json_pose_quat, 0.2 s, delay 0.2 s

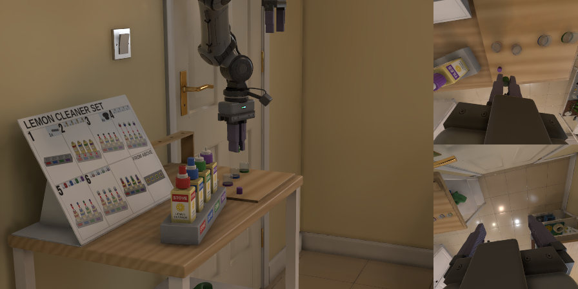R 348 -394 410, 0 0 -100, 0 -100 0, 94. L 217 250 130, 0 0 -100, -30 -95 0, 15. Base. Camera -477 1834 505, 42 -88 -21, -90 -43 -1
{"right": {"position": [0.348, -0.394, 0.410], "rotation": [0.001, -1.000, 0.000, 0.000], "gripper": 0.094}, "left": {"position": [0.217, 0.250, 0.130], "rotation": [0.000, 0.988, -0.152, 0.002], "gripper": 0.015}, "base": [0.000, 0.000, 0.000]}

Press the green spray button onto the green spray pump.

{"right": {"rotation": [0.000, -1.000, 0.000, 0.000]}, "left": {"position": [0.217, 0.338, 0.179], "rotation": [0.002, 0.994, -0.106, -0.001], "gripper": 0.000}}
